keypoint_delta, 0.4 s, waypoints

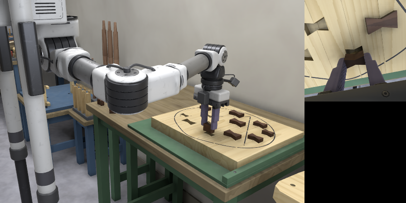R 186 395 931, 0 100 0, 58 0 -81, 33. Base. Camera 485, 0 33 95, 100 0 0

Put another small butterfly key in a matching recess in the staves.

R504513502519500474482500527 B500500500
